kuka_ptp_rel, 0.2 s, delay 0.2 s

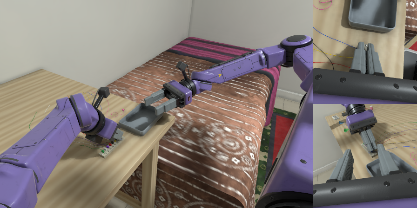R joints 102 67 60 117 22 -29 71, 500 -88 105, 29 94 -17, 96 -29 0, 50. L joints 94 39 77 93 105 54 -56, 552 26 30, 6 -64 -77, -99 -13 2, 7. Torso joints 627. Camera 150 371 486, 50 -67 -54, -78 -62 5

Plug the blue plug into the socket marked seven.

R: PTP_REL {A1 3.84, A2 -3.28, A3 -3.09, A4 -3.41, A5 -2.48, A6 -2.02, A7 5.22}
R: GRIP(36.4)
L: PTP_REL {A1 0.27, A2 0.13, A3 0.08, A4 0.17, A5 0.02, A6 0.22, A7 0.08}
L: GRIP(0.0)
